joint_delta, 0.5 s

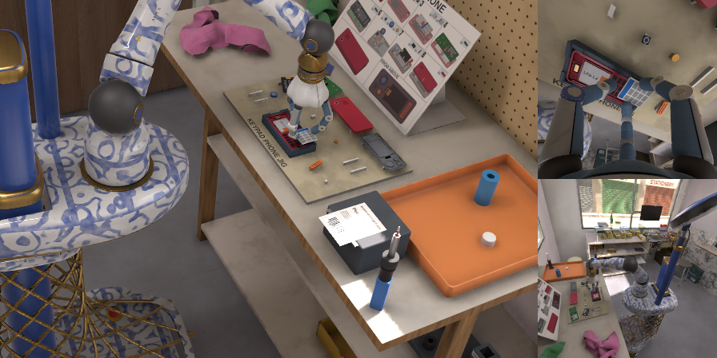R joints 131 -42 105 109 46 67 38, 481 -35 55, 1 2 -100, 14 -99 -2, 38, tips 0 -26 146, 25 13 146, -23 12 146. Torso joints 546. Base. Camera -265 -1440 1351, 32 66 -68, 93 -35 10

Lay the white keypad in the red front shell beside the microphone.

R450516482541498487509498t500501499i499500500m501500500 B500500500
